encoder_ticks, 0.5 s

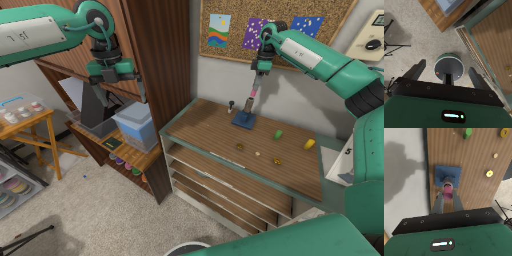R joints 101 51 -84 72 -88 106 -41, 673 -436 1084, 0 0 -100, -89 46 0, 22. L joints 117 31 -95 95 -67 97 -116, 570 121 1139, 0 0 -100, 0 -100 0, 110. Torso joints 580. Base. Camera 137 -18 1377, 72 -15 -68, -20 -98 0
3200,2630,1087,2871,1050,3253,1582,22,3378,2405,962,3124,1291,3149,723,110,580,0,0,2048

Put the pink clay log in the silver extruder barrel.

3188,2632,1086,2876,1047,3242,1583,19,3378,2405,962,3124,1291,3149,723,110,580,0,0,2048
